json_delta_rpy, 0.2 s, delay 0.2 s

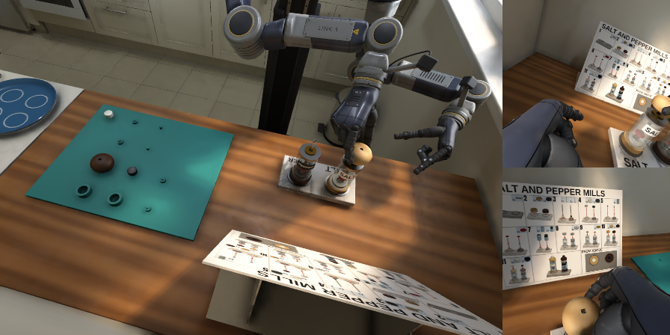R 503 231 1019, 27 39 -88, 81 -58 0, 34, tips 15 14 124, 15 80 125, 7 45 62, -10 42 56, -22 42 50. L 403 391 950, 30 -81 -50, -94 -34 0, 72, tips 15 12 123, 15 -106 124, 6 -44 74, -10 -40 66, -22 -39 59. Base. Camera 928 48 1463, -57 -8 -82, -24 97 7

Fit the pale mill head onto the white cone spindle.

{"right": {"position": {"x": 0.6, "y": -0.3, "z": -1.2}, "grip": 0.19, "thumb": {"thumb_x": -0.2, "thumb_y": -2.7, "thumb_z": 1.1}, "index": {"index_x": -0.3, "index_y": 3.5, "index_z": 1.0}, "ring": {"ring_x": 0.5, "ring_y": 1.5, "ring_z": -0.7}}}
